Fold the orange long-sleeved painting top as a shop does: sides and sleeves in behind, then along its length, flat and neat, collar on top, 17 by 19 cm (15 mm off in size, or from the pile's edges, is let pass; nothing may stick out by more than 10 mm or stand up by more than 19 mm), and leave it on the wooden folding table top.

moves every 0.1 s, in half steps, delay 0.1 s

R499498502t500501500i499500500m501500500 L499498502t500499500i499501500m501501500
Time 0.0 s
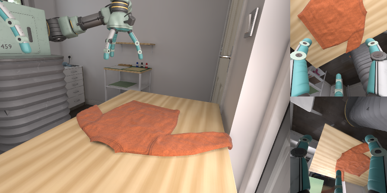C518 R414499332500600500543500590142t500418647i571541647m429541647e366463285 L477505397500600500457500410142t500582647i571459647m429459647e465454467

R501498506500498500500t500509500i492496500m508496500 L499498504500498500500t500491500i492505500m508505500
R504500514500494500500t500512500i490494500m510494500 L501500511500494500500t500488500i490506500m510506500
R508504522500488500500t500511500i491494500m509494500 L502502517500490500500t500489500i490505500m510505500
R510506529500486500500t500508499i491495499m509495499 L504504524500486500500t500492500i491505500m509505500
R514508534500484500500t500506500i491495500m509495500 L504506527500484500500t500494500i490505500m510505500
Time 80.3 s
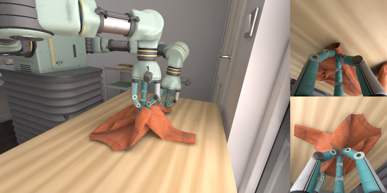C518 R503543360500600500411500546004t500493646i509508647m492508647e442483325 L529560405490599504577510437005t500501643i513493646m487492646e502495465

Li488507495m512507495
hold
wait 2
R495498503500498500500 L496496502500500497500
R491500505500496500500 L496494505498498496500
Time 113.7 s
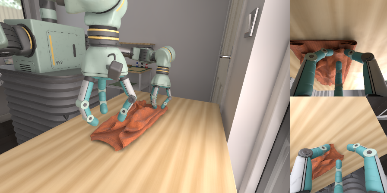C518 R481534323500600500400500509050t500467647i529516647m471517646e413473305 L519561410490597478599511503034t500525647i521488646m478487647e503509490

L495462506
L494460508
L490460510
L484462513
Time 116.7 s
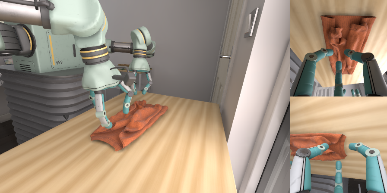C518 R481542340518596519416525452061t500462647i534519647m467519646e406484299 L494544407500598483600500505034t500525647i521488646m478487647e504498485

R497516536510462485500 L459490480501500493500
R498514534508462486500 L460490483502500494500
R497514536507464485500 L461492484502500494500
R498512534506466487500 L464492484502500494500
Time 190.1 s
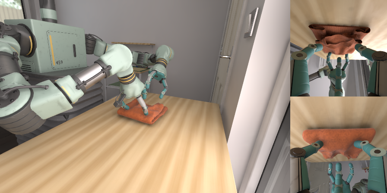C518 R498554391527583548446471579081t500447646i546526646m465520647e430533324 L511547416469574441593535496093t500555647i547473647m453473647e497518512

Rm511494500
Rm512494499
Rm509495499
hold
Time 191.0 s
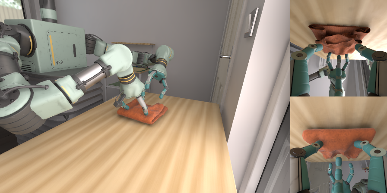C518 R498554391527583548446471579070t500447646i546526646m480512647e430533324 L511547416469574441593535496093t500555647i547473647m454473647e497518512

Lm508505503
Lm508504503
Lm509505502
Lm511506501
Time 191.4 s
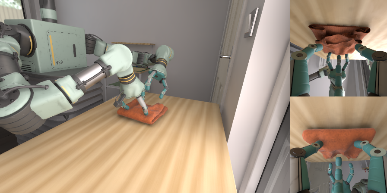C518 R498554391527583548446471579070t500447646i546526646m480512647e430533324 L511547416469574441593535496084t500555647i547473647m465480650e497518512

Lm512507500
Lm512507499
Lm513508498
Lm513508497
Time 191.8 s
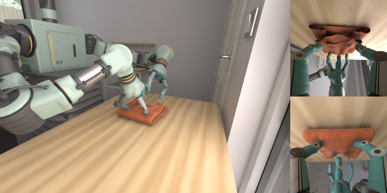C518 R498554391527583548446471579070t500447646i546526646m480512647e430533324 L511547416469574441593535496073t500555647i547473647m480488649e497518512

Lm513508496
Lm513507496
hold
Lm505503498
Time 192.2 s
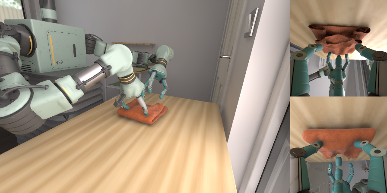C518 R498554391527583548446471579070t500447646i546526646m480512647e430533324 L511547416469574441593535496062t500555647i547473647m494496645e497518512

hold
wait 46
L495498493
L493498489
L489498481
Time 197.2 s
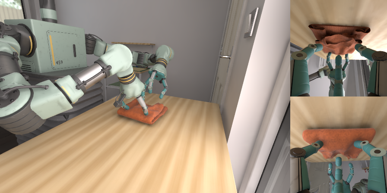C518 R498554391527583548446471579070t500447646i546526646m480512647e430533324 L511547416469574441593535496060t500555647i547473647m496498644e497518512

L486498479
L484498475
L484500475
L486502473
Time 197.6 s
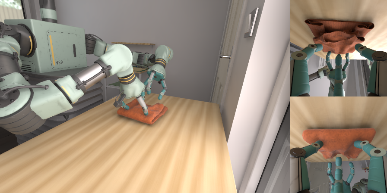C518 R498554391527583548446471579070t500447646i546526646m480512647e430533324 L508547412469574441593535496060t500555647i547473647m496498644e498519509

L486504476
L488510477
L488516480
L491520485
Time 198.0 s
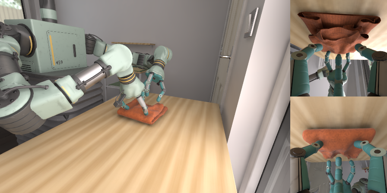C518 R498554391527583548446471579070t500447646i546526646m480512647e430533324 L506550407469574441593536496060t500555647i547473647m496498644e498520506

L495520493
L498518499
L497516500
L497510500
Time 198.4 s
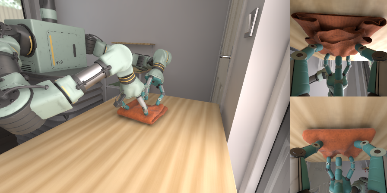C518 R498554391527583548446471579070t500447646i546526646m480512647e430533324 L506553407469574441593535496060t500555647i547473647m496498644e498522505

hold
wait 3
L500496503
L501498506
L502498510
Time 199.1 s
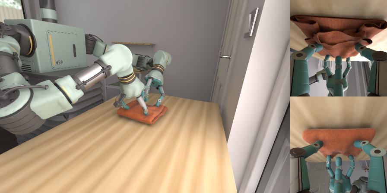C518 R498554391527583548446471579070t500447646i546526646m480512647e430533324 L506554407469574441593535496060t500555647i547473647m496498644e498523506

L501498511
L503498513
L504498514
L504500514
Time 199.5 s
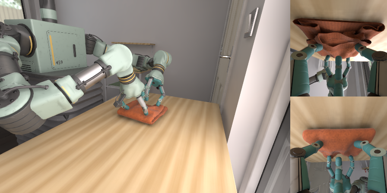C518 R498554391527583548446471579070t500447646i546526646m480512647e430533324 L507554409469574441593535496060t500555647i547473647m496498644e497523507

L504500514
L502498510
L502498507
hold
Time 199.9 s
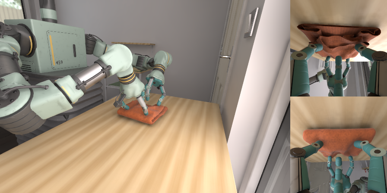C518 R498554391527583548446471579070t500447646i546526646m480512647e430533324 L508554411469574441593535496060t500555647i547473647m496498644e497522509

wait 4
L497496500
hold
hold
hold
L499500502
L499502502
L499504502
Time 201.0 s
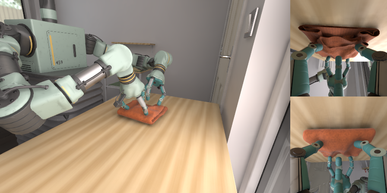C518 R498554391527583548446471579070t500447646i546526646m480512647e430533324 L508554411469574441593535496060t500555647i547473647m496498644e497523509

L499504502
L497504503
L499504504
L499502507
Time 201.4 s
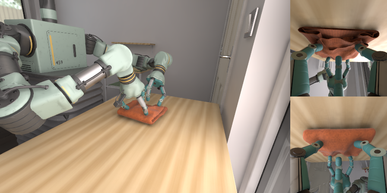C518 R498554391527583548446471579070t500447646i546526646m480512647e430533324 L509555412469574441593535496060t500555647i547473647m496498644e496523509

L501500508
L501498508
L502498507
hold
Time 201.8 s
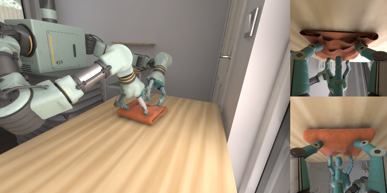C518 R498554391527583548446471579070t500447646i546526646m480512647e430533324 L509556413469574441593535496060t500555647i547473647m496498644e496523510

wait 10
L497498500
R497502500 L497500500
R497504500
R497508500 L497502500
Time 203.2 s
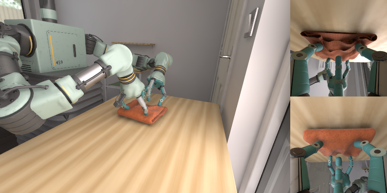C518 R498555391527583548446471579070t500447646i546526646m480512647e430533324 L509556413469574441593535496060t500555647i547473647m496498644e496523510

R498508499 L499502502
R498508499
R497508500
R497508500
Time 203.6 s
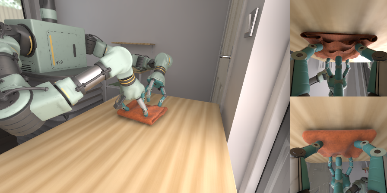C518 R498557390527583548446471579069t500447646i546526646m480512647e430534324 L509557413469574441593535496060t500555647i547473647m496498644e496523510

R497508500
R497506500
hold
hold
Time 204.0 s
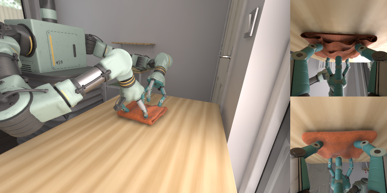C518 R498558390527583548446471579069t500448646i545526646m480512647e429535324 L509557413469574441593535496060t500555647i547473647m496498644e496523511

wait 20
R500494500
R500488500
R498480499
R497476500
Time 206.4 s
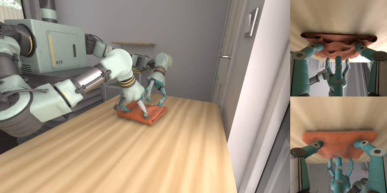C518 R498557390526583548446471579069t500448646i545526646m480512647e430534324 L509557413469574441593535496060t500555647i547473647m496498644e496523510

R497472497
R497470497
R497468495
R493470492
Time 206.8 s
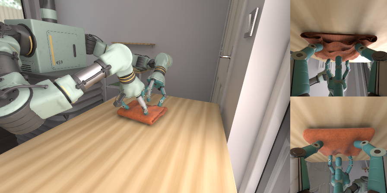C518 R498553390527583548446471579069t500447646i546526646m480512647e431532323 L509557413469574441593535496060t500555647i547473647m496498644e496523510

R493472489
R492474488
R493478489
R495482491
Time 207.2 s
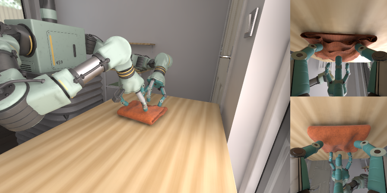C518 R497548388527583548446471579069t500447646i546526646m480512647e431529321 L509557413469574441593535496060t500555647i547473647m496498644e496523511

R495488493
hold
hold
hold
